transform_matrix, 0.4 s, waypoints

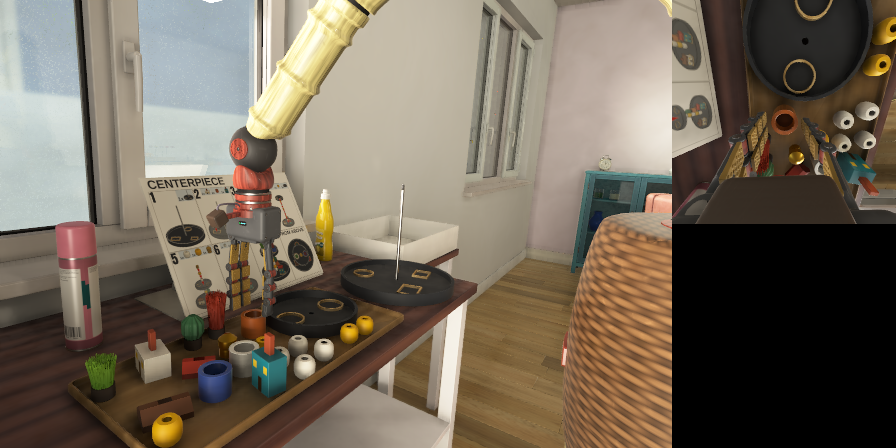R 705 84 71, -1 0 -100, -100 0 1, 56. Base. Camera 198 611 361, 53 -83 -19, -84 -54 4
matrix: -0.002 -1.000 -0.005 0.705 -1.000 0.002 0.000 0.084 0.000 0.005 -1.000 0.071; gripper: 0.056
base: 0.000 0.000 0.000

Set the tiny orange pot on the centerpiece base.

matrix: -0.002 -1.000 -0.001 0.705 -1.000 0.002 0.001 0.084 -0.001 0.001 -1.000 0.046
